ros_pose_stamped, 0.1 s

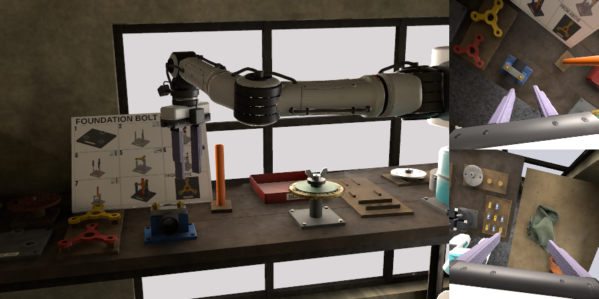R 347 -480 323, 0 0 -100, 0 -100 0, 128. L 355 644 170, 0 1 -100, 63 -77 0, 50. Base. Camera -718 797 471, 95 -22 -22, -23 -97 -3
right_pose: {position: {x: 0.3470, y: -0.4802, z: 0.3235}, orientation: {x: -1.000, y: 0.000, z: 0.000, w: 0.000}}
right_gripper: {position: 0.1280}
left_pose: {position: {x: 0.3554, y: 0.6439, z: 0.1703}, orientation: {x: -0.942, y: -0.337, z: -0.003, w: 0.002}}
left_gripper: {position: 0.0497}
base: {forward: 0.0000, left: 0.0000, turn_left: 0.000}

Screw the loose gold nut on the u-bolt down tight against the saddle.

right_pose: {position: {x: 0.3473, y: -0.4800, z: 0.3235}, orientation: {x: -1.000, y: 0.000, z: 0.000, w: 0.000}}
left_pose: {position: {x: 0.3544, y: 0.6412, z: 0.1735}, orientation: {x: -0.941, y: -0.337, z: 0.000, w: 0.000}}
base: {forward: 0.0000, left: 0.0001, turn_left: 0.000}
